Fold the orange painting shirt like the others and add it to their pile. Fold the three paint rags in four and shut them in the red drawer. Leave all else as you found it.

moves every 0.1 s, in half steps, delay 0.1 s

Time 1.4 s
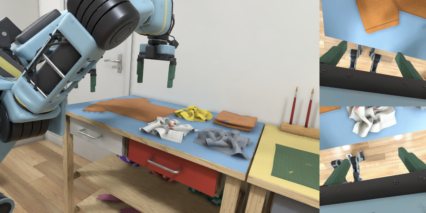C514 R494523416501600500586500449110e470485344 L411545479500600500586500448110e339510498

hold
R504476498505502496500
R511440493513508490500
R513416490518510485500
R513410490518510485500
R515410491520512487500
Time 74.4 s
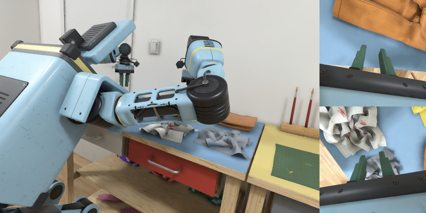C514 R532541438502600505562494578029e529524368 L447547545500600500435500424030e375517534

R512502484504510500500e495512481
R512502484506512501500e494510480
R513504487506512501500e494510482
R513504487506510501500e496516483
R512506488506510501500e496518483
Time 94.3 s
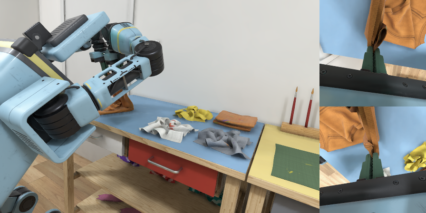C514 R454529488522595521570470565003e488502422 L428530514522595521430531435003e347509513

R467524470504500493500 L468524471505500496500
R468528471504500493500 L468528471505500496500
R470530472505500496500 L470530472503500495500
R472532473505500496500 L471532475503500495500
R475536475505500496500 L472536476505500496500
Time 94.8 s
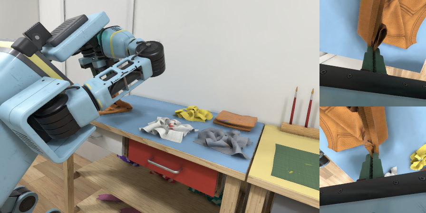C514 R445537480527593525568463563003e489502421 L419537506527593525432537437003e338513517

R476540478503500495500e499500502 L474540477506500494500e471512508
R478542479503500495500 L478542479504500493500e472512507
R478542479506500494500 L479542480503500495500
R481544481506500494500 L481546481505500496500
R482546484505500496500 L483546485505500496500
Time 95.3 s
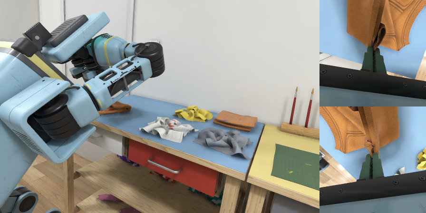C514 R439548474532590530566457561003e489503422 L413548500532590529434543438003e330517519

R483550485503500495500 L484548488505500496500
R487550487503500495500 L487550487504500493500
R489550491505500496500 L488552488504500493500
R491548492505498496500e491508515 L491548492505500496500
R494530494 L496528495
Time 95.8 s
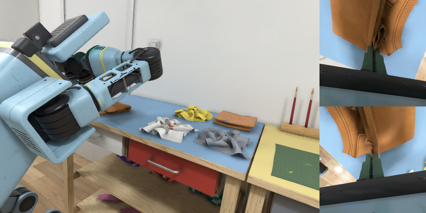C514 R435562471535587533564451559003e487506426 L409562496536587533436549441003e327524522

R499508497501500498500 L498508499
hold
L500500500
R499498502500500500510 L500500500500500500510
R498500499500500500504 L498500499500500500504
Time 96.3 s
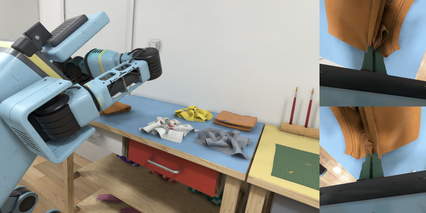C514 R434564470536587534563450559003e487507427 L409564496536587534436550441004e326526522

R497500498499500502503 L497502498499500502494
R495502497 L496502495499500502496
R496502495498500503510 L496500495499500502512
R496500495 L496500495496500502500
R496500495496500502500 L497500498
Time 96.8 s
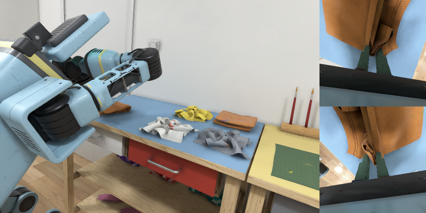C514 R433564469535588533564452560016e487507428 L408564495535588533436548440016e326525522

R493500493494500506500 L493500493494500506500
R486498489488500512500 L487498487489500514500
R483496485485500517500e501506498 L483494485485500517500e505486496
R484494483484500518500e510510495 L483494485485500517500
R490484489484500518500 L489486491484500518500
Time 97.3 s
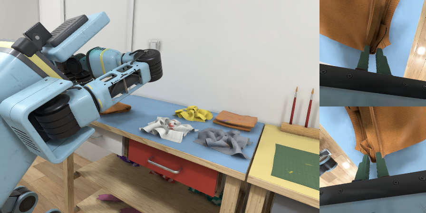C514 R430564467526593524568464564016e487508427 L405564492526593524432536436016e327524522

R497474498481500519500 L498474496481500519500
R502466501480500521500 L500466500480500521500
R503464502481500519508 L502464501480502521508
R517470515486500515500 L517468515485500517500
R534478533491502511508 L536476534492500509510
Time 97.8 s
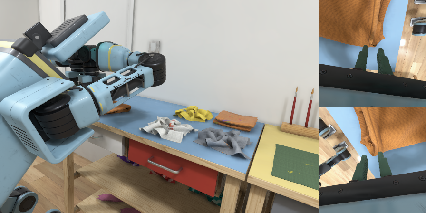C514 R430555466509599508572488568024e491511425 L404556492509599507427511433024e331521520

R547482543493502507500 L547482543494500506500
R547482545494500506508 L548482544494500506509
R547480545494500506500e503504499 L548482544496500507500e546486486
R547482543494500506500e500500500 L547482543496500507500
R533488530497500505500 L533486530497500505500
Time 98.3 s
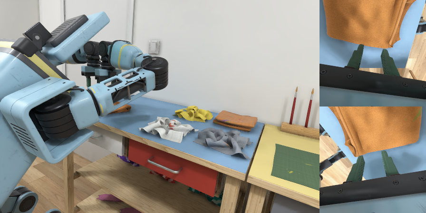C514 R442550478501600501573499568040e494514424 L417550503501600501427502432040e343519518

R513494513499500502500 L513496513
hold
hold
R515514518497500505500 L520512517495500504500
R529526537491500511500 L538526533489500510500
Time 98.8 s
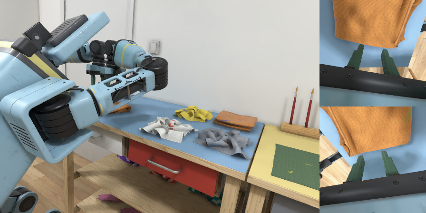C514 R446549481499600500573501568040e494514425 L420549506499600500427499432040e347518517

R538534545487500513500 L547534538487500513500e558512482
R536530541488500512500 L546530536490500513500e559496473
R534528540490500513500 L545526534491500511500e564500469
R534528540490500513503 L542524535491500511500e571508464
R530528535489500510500 L537526532491500511500
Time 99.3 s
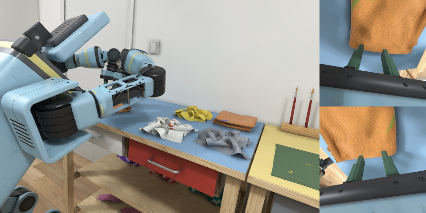C514 R455557492487598488572517567040e492522430 L432557516488599488428483433040e363520511

R524520529493500507500 L533520527493500507500
R522518525494500506500 L527518521494500506500
R515518518497500505500 L518518513497500505500
R505520508499500502500 L509522505
R499520502 L502522501
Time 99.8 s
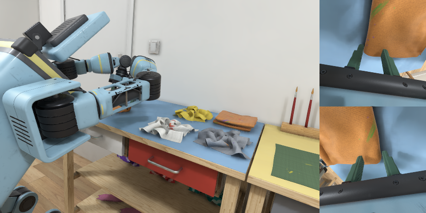C514 R461563499480596482571527566043e488527436 L439563522481596482429474434040e380525500

R500520500 L499520502
R500516500 L500514500
hold
R500500500 L500500500
hold
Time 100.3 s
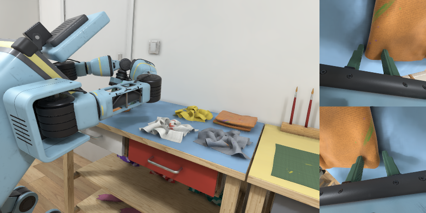C514 R461567499481597482571526566043e489529436 L439567522481597483429474434040e380527502

hold
hold
R500504500 L501504498
R498508499 L500508500
R498508499 L498510499
R498508499 L498510499
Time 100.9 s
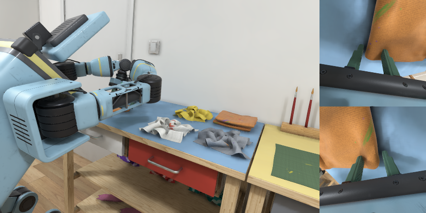C514 R461568499481597482571526566043e489530436 L439568522481597483429474434040e379527502

R498508499 L498508499
R500508500 L498508499
hold
hold
hold
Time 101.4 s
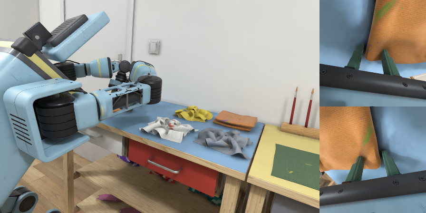C514 R461569499481597482571526566043e490531436 L439570522481597483429474434040e378528503

R499500497500500500494 L498502499500500500496
R498502496500500500488 L497502498500500500490
R495502497 L497502498
R495502497500500500490 L498502496500500500490
R496502495500500500490 L498502496500500500490
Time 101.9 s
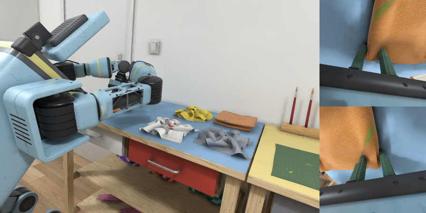C514 R460569498481597482571526566024e490531435 L438570521481597483429474434023e377528504

R498502496500500500497 L497502498500500500497
R497502498 L495502497
R495502497500500500493e502494497 L495502497500500500493
R496502495 L497504498
R498504496500500500494 L498504496500500500494
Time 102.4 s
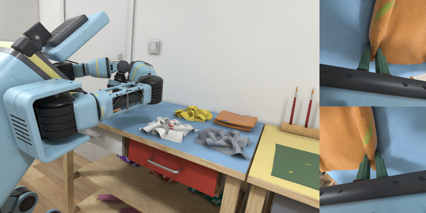C514 R459570497481597483571526566013e491530435 L437570520481597483429474434013e375529506

R495506497500500500494 L496504495500500500494
R495506497 L495506497
R497506498 L497506498
hold
hold
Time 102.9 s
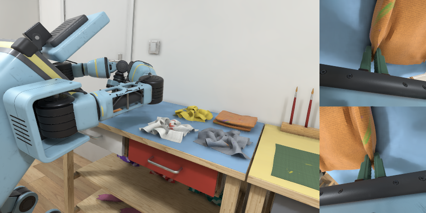C514 R458570496481597483571526566008e491530434 L436570520481597483429475434008e373529507

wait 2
R498494499502500497500 L498492499502500497500
R496480495506500494500 L495480497506500494500e479480511
R494472494507500493500 L495472497507500493500e473474509
R496470495507500493500 L496468495507500493500
R497470498507500493500 L495468497507500493500
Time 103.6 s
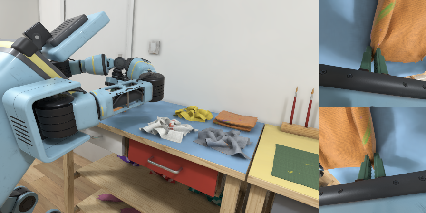C514 R457565495485598486572520567008e492528433 L435565519485598487428480433008e370525509

R495468497507500493500 L495468497507500493500
R493466493508500491500 L494466494507500493500
R491464492508500491500 L494464491508500491500
R491464492507500493500 L491464492508500491500
R491464492507500493500 L490464494505500491500
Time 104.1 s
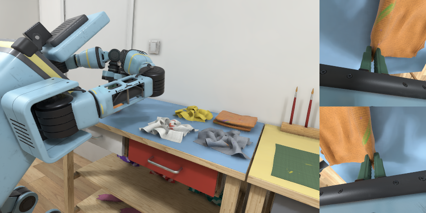C514 R455556494493600494573509568008e492522431 L434556517493600494427491432008e364520511

R492464490507500493500e497472489 L491464492505500491500
R492464490507500493500e496468488 L492464490507500493500
R493464493508500491500 L491464492507500493500
R491464492508500491500 L491462492507500493500e478472498
R491464492507500493500 L491464492507500493500
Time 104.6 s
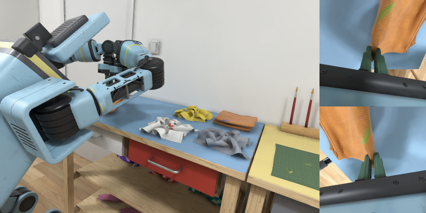C514 R453546492501600501573499568008e490515429 L431546515501600500427501432007e358515512

R491464492507500493500 L489462491508500491500
R493464493508500491500 L491464492508500491500
R493460493509498489500 L491462492508498491500
R493460493509498489500 L492460490511498490500
R493460493508498491500 L492460490511498490500
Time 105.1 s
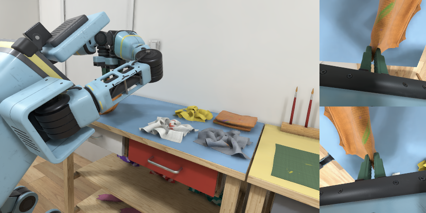C514 R451536490509599509572487568008e488508427 L429536513509599508428512432007e352509511

R493460493508498491500 L491460492508498491500
R493460493511498490500 L490460494508498491500
R493462493511498490500 L491460492511498490500
R494460494509496489500e487472487 L491460492511496490500e479474492
R500460507511492490500e487474490 L494460499511492490500e481472488
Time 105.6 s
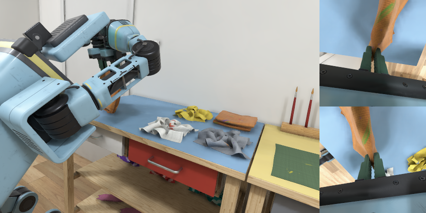C514 R449525488518597518569475568008e486502424 L426525510518597518431526432007e347504510

R506458518512488491500 L496458507511488490500
R510458522512486488500 L501458510512486488500
R509458524512484488500 L500458512513486490500
R509458524513484490500 L498458511513486490500
R510458522513486490500 L499458509512484491500
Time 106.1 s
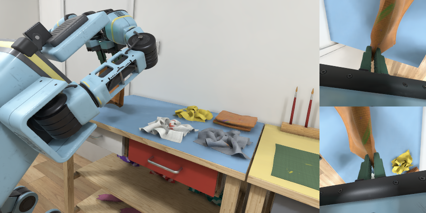C514 R450513493524592531557461572008e482496423 L425513512524592531442540428007e344497507

R510458522512486491500 L499458509513484490500
R508462521512486491500 L499462509511486490500
R503476514509492494500 L498476508507492493500
R501492506
hold
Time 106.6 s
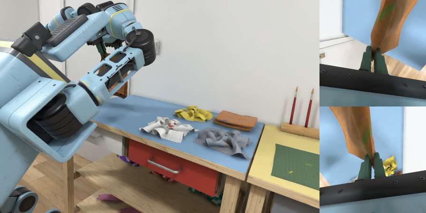C514 R452504497527587542546450573008e480494422 L425505514527587542454550427007e343493504

hold
hold
L500498500
hold
hold
hold
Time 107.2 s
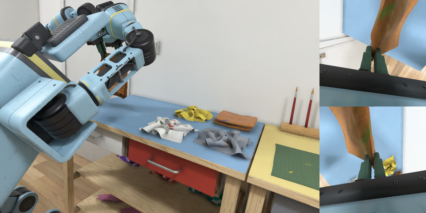C514 R452505498527587542547450573008e480494422 L425504515527586542454550427007e343493504

hold
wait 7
B500499500
B501497500
B502494500
B502491500
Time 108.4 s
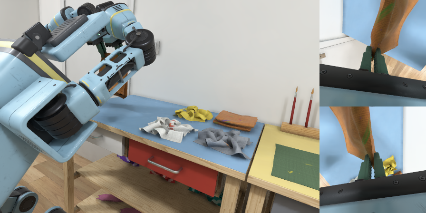C514 R453505497527587542547450573008e481494422 L426504514527586542454550427007e343493504

B503487500
L501500498 B503484500
R501500498 B504482500
B505479500
B506477500
